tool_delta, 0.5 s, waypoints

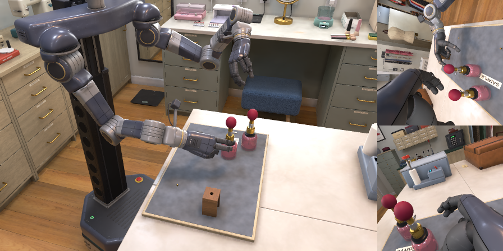R 93 647 847, 56 55 62, 78 -11 -61, 76, tips 15 1 124, 24 92 125, 6 92 125, -10 40 65, -22 39 59. L 205 506 1039, 44 83 -33, 60 0 80, 60, tips 15 -9 125, 24 -84 125, 7 -85 126, -10 -40 66, -21 -40 59. Base. Camera 767, -1 56 83, 100 1 0

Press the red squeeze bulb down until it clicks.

R536490461472475507501t500500500i500500500m500500500r500501501l500500500 L503507503500497500499t500500500i500500500m500500500r500500500l500501501 B500500500
